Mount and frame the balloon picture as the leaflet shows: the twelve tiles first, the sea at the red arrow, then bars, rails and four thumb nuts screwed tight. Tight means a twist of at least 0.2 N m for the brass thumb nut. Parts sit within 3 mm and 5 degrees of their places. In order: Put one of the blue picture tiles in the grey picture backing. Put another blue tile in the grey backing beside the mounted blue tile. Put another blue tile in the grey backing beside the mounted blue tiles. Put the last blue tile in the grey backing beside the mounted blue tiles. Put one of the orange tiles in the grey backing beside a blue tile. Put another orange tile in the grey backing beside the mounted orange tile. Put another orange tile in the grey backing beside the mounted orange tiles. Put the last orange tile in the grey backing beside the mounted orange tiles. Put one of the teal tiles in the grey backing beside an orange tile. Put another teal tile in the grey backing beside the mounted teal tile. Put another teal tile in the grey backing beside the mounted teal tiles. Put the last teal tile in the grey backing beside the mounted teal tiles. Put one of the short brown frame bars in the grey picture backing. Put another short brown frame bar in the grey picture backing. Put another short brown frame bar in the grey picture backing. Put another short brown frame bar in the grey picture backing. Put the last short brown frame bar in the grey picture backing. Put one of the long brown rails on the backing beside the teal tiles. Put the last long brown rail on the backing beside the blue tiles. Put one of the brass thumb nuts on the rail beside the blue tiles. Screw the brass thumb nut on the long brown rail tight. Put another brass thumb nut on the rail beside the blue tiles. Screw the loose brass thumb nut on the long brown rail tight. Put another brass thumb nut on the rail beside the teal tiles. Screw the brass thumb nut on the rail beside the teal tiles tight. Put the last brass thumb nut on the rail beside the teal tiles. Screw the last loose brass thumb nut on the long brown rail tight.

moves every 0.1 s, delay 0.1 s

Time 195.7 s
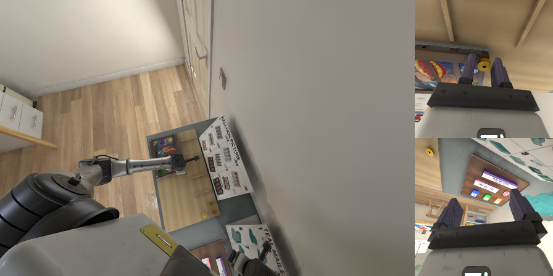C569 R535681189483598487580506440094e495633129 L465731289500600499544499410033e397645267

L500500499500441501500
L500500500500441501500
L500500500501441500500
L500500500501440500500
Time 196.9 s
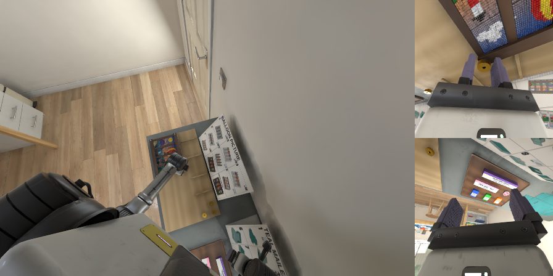C569 R535681189483598487580506440094e495633129 L464731289500600499515501599033e429656222

L502500500501482500500
L500499501
hold
hold
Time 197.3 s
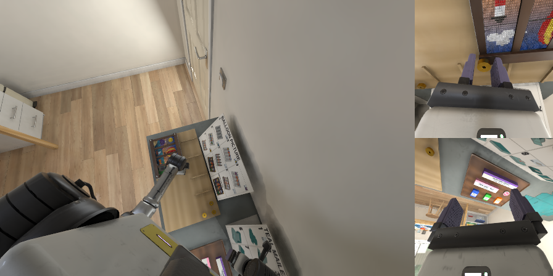C569 R535681189483598487580506440094e495633129 L465731289500600500499500600033e433656220

hold
L500500500500501500467
hold
hold
hold
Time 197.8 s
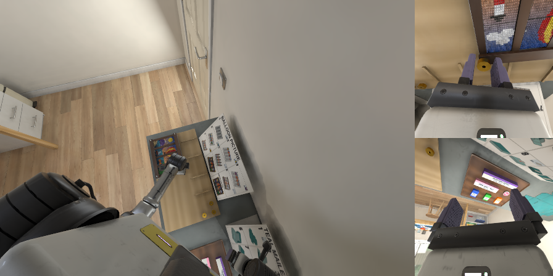C569 R535681189483598487580506440094e495633129 L465731289500600500500500600032e432656220

hold
hold
L500500500500508500500
L500500501500530500500e474501514
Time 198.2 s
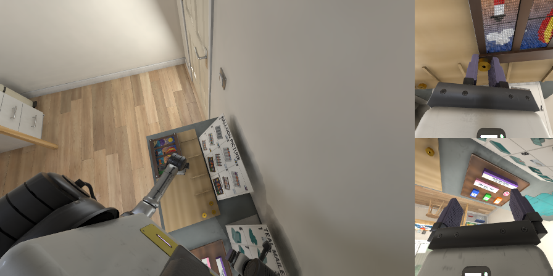C569 R535681189483598487580506440094e495633129 L465731289500600500501500600023e432656220

L500500501500550500500
L500500501500559500500
L500500500500560500500e459496534
L500500500500560500500
